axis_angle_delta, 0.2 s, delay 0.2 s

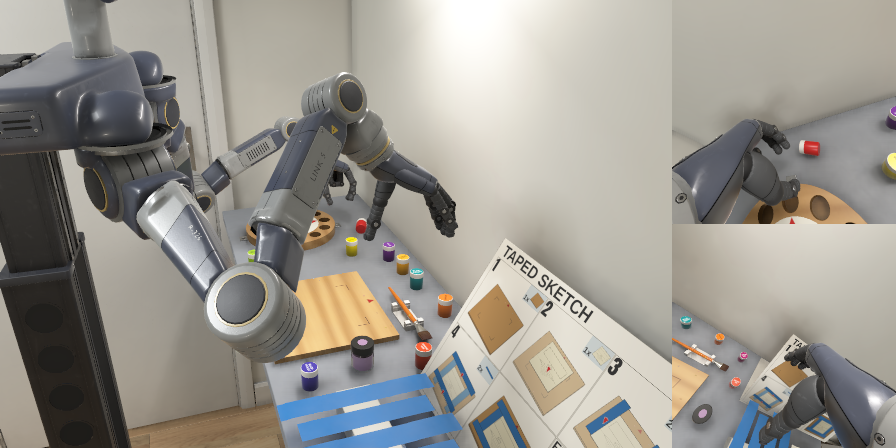R 474 -256 304, 0 0 -100, 100 -1 0, 96, tips 15 -12 123, 21 106 124, 4 106 125, -13 107 122, -28 104 102. L 531 409 94, 6 -21 -98, -96 -28 0, 46, tips 15 -16 124, 24 -77 125, 6 -77 125, -10 -40 66, -22 -39 59. Base. Camera 188 -998 673, 21 89 -41, 97 -24 -2

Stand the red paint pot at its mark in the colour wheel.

right position: 0.0 0.0 0.0
left position: 2.3 -0.9 -0.3; rotation: -0.44 -0.07 -0.90 17.3; gripper: 4.7; thumb: 0.0 0.0 0.0; index: 0.1 0.0 0.0; middle: 0.0 0.0 0.0; ring: 0.0 0.0 0.0; little: 0.1 0.0 0.1
base: 0.0 0.0 0.0
